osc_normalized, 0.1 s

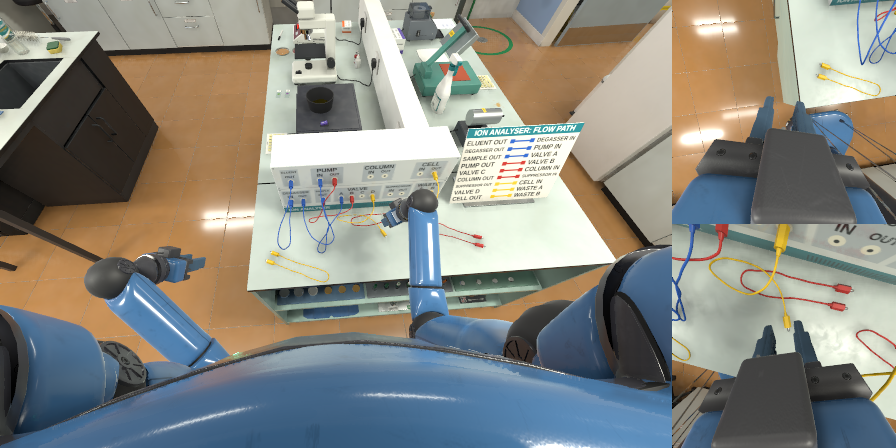R 533 -227 915, 33 16 -93, 42 -91 0, 28. L 382 360 1026, 48 -15 -87, -30 -95 0, 30. Base. Camera 97 -5 1669, 50 -4 -87, -8 -100 0

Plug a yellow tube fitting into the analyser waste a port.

[0.000, -0.006, -0.098, 0.000, 0.000, 0.000, 0.39, 0.000, 0.000, 0.000, 0.000, 0.000, 0.000, 0.37, 0.000, 0.000, 0.000]
